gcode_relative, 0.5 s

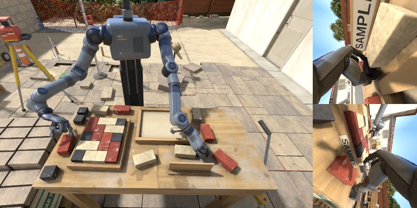R 567 -454 93, 70 -4 -71, 17 98 12, 50, tips 17 1 123, 28 92 125, 6 44 75, -13 40 67. L 788 297 40, 16 70 -70, -99 11 -11, 32, tips 15 -13 123, 26 -79 125, 6 -44 72, -13 -40 64. Base. Camera 1111 -86 759, -70 21 -68, 24 97 4

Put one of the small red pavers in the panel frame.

T1 G91 G1 X0.0 Y0.3 Z-0.2 A0.0 B0.0 C0.0 S49.9
T2 G91 G1 X-34.8 Y-21.8 Z53.5 A-0.1 B0.0 C-0.8 S17.0
T2 M100 (thumb) 1.3 -4.1 -2.3
T2 M100 (index) -0.1 4.3 -2.3
T2 M100 (middle) 0.0 -0.1 -4.6
T2 M100 (ring) -0.1 -0.1 -4.6
